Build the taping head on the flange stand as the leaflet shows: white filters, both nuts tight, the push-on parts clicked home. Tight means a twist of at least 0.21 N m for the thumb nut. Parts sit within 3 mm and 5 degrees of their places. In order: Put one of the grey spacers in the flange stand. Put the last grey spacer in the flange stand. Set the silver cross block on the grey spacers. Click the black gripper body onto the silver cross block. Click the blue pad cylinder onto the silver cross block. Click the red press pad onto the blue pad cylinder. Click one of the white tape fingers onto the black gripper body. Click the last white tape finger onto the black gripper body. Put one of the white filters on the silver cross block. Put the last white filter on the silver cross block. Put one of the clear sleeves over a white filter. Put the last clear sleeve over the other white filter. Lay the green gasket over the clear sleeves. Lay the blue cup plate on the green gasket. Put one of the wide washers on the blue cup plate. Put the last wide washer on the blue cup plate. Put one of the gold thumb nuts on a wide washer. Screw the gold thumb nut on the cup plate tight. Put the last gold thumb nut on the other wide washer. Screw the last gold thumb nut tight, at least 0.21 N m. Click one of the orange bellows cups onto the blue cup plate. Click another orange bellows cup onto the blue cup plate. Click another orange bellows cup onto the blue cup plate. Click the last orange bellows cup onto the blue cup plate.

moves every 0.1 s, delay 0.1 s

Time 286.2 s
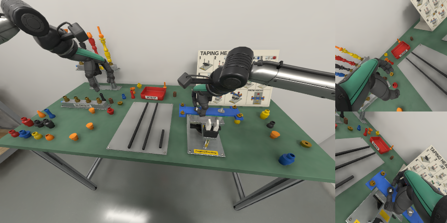C541 R533570334500600500485500599019t517523607i517572608m506543570r490540561l479539555e612531269 L444548349500600500472500404056t515489625i524418626m506418625r490460566l478461559e386527264 E507531

Ri500500499m500500504r500500502
R500498499i500498500m500500503r500500502l500500502
R500491499m500500502r500500502
R500482500r500500502l500500502
R500473501r500500502
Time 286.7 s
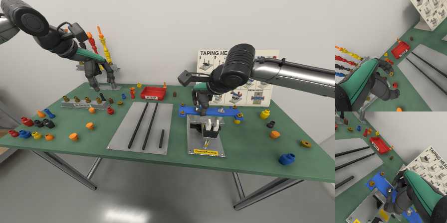C541 R533567333500600500485500599019t517523606i517571608m506543574r490541564l478539558e612530269 L444548349500600500472500404056t515489625i524418626m506418625r490460566l478461559e386527264 E507531

R500468501r500500502l500500502
R500471500r500500502
R499478500
R500488500
hold
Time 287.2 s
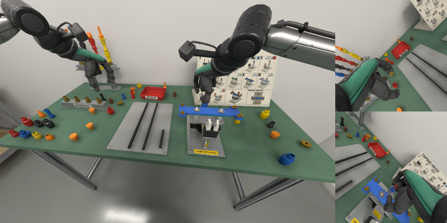C541 R533554334500600500485500599019t517523606i517571608m506543574r490541566l478539560e611525270 L444548349500600500472500404056t515489625i524418626m506418625r490460566l478461559e386527264 E507531

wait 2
Rt500499502i500501502m500500501
Rt501495509i500508511m499501512
Rt502482517i501521517m499514535
Rt500472515i504529513m499537546
Rt499471508i506524505m501558537
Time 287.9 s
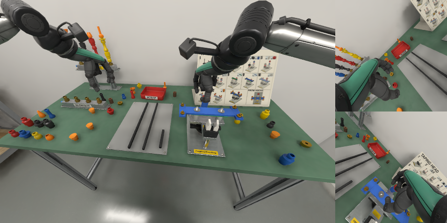C541 R533554334500600500485500599040t519512620i517586623m505548599r490541566l478539560e611525270 L444548349500600500472500404056t515489625i524418626m506418625r490460566l478461559e386527264 E507531

Rt498481501i503513500m501543517
Rt497492499i504505499m501527502
Rt498497499m501512499
hold
hold
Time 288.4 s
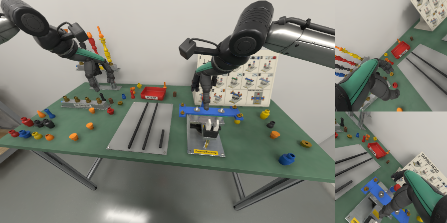C541 R533554334500600500485500599096t515488623i524605624m506604625r490541566l478539560e611525270 L444548349500600500472500404056t515489625i524418626m506418625r490460566l478461559e386527264 E507531

R510495498t500505501i500490501m500491500
R521491496t500511501i500484501m500487500e513497486
R536493493t500516501i500485501m500487500e522499475
R547498491t500514500i500487500m500488500
R553502490t500513500i500489500m500488500
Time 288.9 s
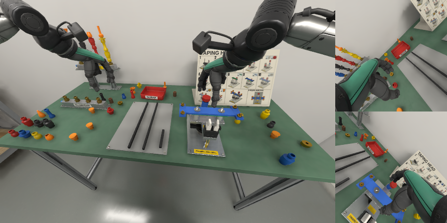C541 R544552332500600500485500599075t515501624i524590625m507593625r490541566l478539560e619526260 L444548349500600500472500404056t515489625i524418626m506418625r490460566l478461559e386527263 E507531

R554505490t500506500i500495500m500489500
R554506491t500506500i500496500m500495500
R553508491t500502500i500499500m499500500
R553509490t500507500i500496500m500499500r500500499l501500499
R554510490499500500500t500503500i500499500r500499500l501500500
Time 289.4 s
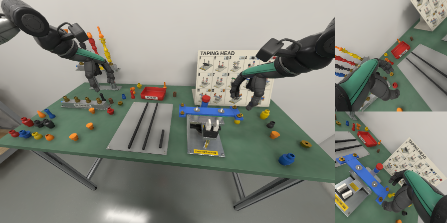C541 R575556326500600500485500599054t515512624i524581625m506582625r490541566l478539560e631532239 L444548350500600500472500404056t515489625i524418626m506418625r490460566l478461559e386527264 E507531

R554510491t500504500i500498500m500497500
R553511491t500499500i500501500m500499500r500500501
R552513490
R552515490
R552516491
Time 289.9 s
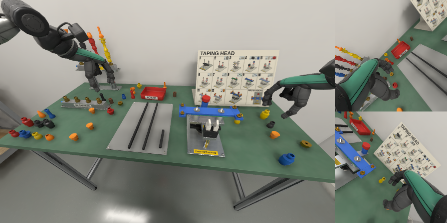C541 R600561322500600500485500599051t515514624i524580625m506580625r490540566l479539560e634534220 L444548350500600500472500404056t515489625i524418626m506418625r490460566l478461559e386528264 E507531

R552518491
R551520491
R549523491
R546527491
R543531492
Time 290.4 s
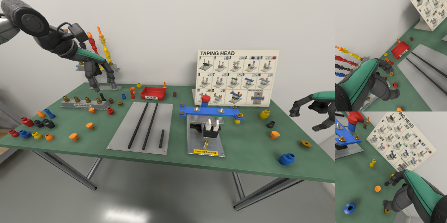C541 R627572318500600500485500599052t515513624i524580625m506580625r490540566l479539560e633535210 L444548350500600500472500404056t515489625i524418626m506418625r490460566l478461559e386528264 E507531

R537536493e501504496
R529539495e501505499
R518534497500500500500e501503500
R508525498e501501501
R502513499e500500501
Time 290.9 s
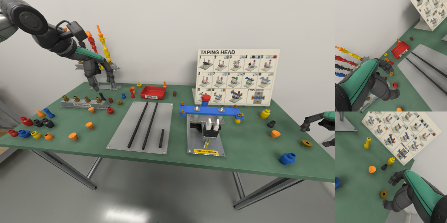C541 R642590315500600500485500599052t515513624i524580625m506580625r490540566l479539560e633536209 L444547349500600500472500404056t515489625i524418626m506418625r490460566l478461559e386527263 E507531

R500504499e500500500
Re501500500
hold
R500500500
R500501500
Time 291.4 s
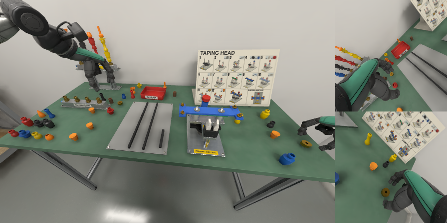C541 R642592315500600500485500599052t515513624i524580625m506580625r490540566l479539560e633536209 L444548349500600500472500404056t515489625i524418626m506418625r490460566l478461559e386527264 E507531

R500506500
R500511501
R500514501
R500513500
R500508500
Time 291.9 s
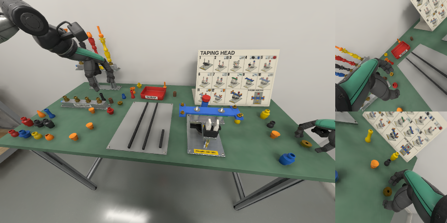C541 R642598315500600500485500599052t515513624i524580625m506580625r490540566l479539560e633536210 L444548349500600500472500404056t515489625i524418626m506418625r490460566l478461559e386527264 E507531

hold
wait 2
R500500500t500506500i500494500m500495500
R500501500t500511500i500489500m500489500
Rt500512500i500488500m500488500
Rt500511500i500490500m500489500
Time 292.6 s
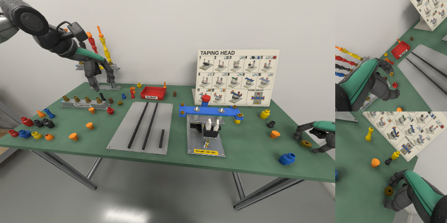C541 R642599315500600500485500599033t515522624i524571625m506571625r490540566l479539560e633536210 L444548349500600500472500404056t515489625i524418626m506418625r490460566l478461559e386527264 E507531

Rt500503500i500495500m500495500
Rt500503500i500497500m500497500
Rt500501500
Rt500506498i499497499m500498499r500500498l500500498
Rt501510497i499495498m500496498r500500497l500500497
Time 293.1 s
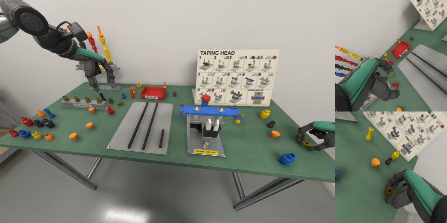C541 R642599315500600500485500599025t515526625i524566626m506565625r490540566l479539560e633536210 L444548349500600500472500404056t515489625i524418626m506418625r490460566l478461559e386527264 E507531

Rl501500497
Rt501510498i499493499m500495499r500500497l501501497
Ri499493499r500500497
Rl500500498
Rr500500497l500500498
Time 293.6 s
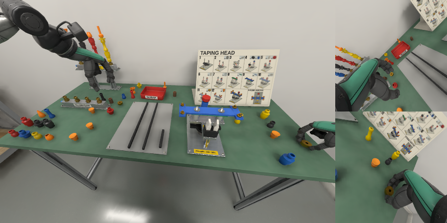C541 R642599315500600500485500599022t515528624i524566626m506564625r490540562l479540555e633536210 L444548349500600500472500404056t515489625i524418626m506418625r490460566l478461559e386527264 E507531

R499498499
R497488500500498500500r500501497l500501498
R492477502500495500500
R478469504500490500500
R465466507500486500500r500501498l500501498
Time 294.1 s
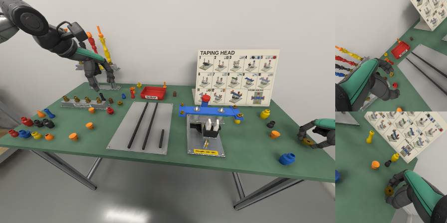C541 R638591316500600500478500597022t515527624i524566626m506564625r490541558l479540553e633536210 L444548349500600500472500404056t515489625i524418626m506418625r490460566l478461559e386527264 E507531

R457466508500484500500
R454468509500484500500
R452470509499484500500r499501499
R451471509499483501500
R450472509500483501500
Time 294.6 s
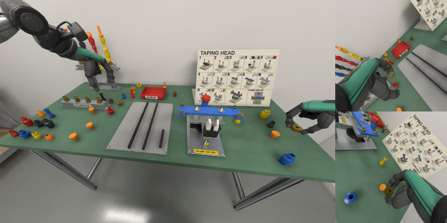C541 R614575320500600500450501587022t515527624i524566626m506564625r490542556l478541551e634536218 L444548349500600500472500404056t515489625i524418626m506418625r490460566l478461559e386527264 E507531

R451473509500484501500e500496526
R450474509500484500500e498493529
R450474509500483500500
R449476509500483500500
R449477510500484501500
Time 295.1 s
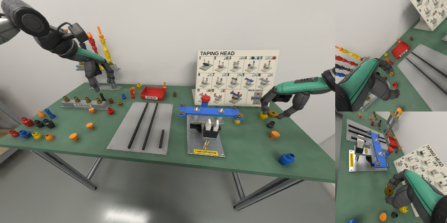C541 R587561325501600500426501568022t515527624i524566626m506564625r490542556l478541551e632533234 L444548349500600500472500404056t515489625i524418626m506418625r490460566l478461559e386527264 E507531

R448478510500484501500
R448481510500484501500e485491540
R448486509500484500500e483490538
R451493509500485500500
R464504506500488501500
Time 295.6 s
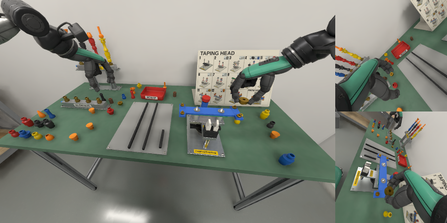C541 R560553330501600500410501544022t515527624i524566626m506564625r490542556l478541551e624529254 L444548349500600500472500404056t515489625i524418626m506418625r490460566l478461559e386527264 E507531

R479512504500491501500
R492510501
hold
R500500499t502510497r500501500
hold
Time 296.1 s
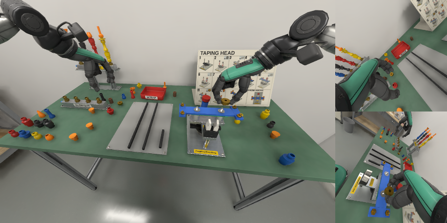C541 R555557331500600499407500536022t515527624i524566626m506564625r490542556l478541551e622530257 L444548349500600500472500404056t515489625i524418626m506418625r490460566l478461559e386527264 E507531

R500500500
R501502500
R501504500
R500505500
R499505500
